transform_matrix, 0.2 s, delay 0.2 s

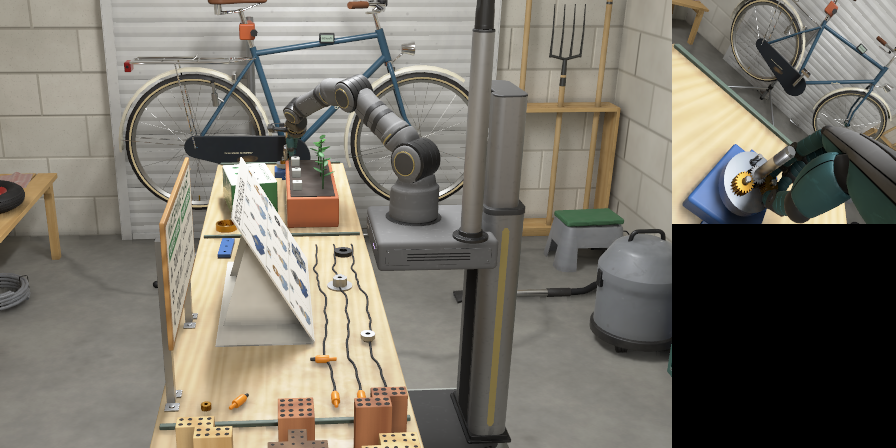R 380 -526 56, 6 -5 -100, -8 -100 4, 8, tips 12 26 104, 21 49 106, 5 44 105. Base. Camera 404 2038 766, -6 -94 -34, -100 6 0
matrix: 0.994 -0.085 0.065 0.380 -0.082 -0.995 -0.048 -0.526 0.068 0.042 -0.997 0.056; gripper: 0.008; thumb: 0.012 0.026 0.104; index: 0.021 0.049 0.106; middle: 0.005 0.044 0.105
base: 0.000 0.000 0.000

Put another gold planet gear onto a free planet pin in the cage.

matrix: 0.994 -0.085 0.065 0.380 -0.082 -0.995 -0.048 -0.526 0.068 0.043 -0.997 0.056; gripper: 0.015; thumb: 0.012 0.022 0.104; index: 0.020 0.054 0.106; middle: 0.005 0.050 0.104
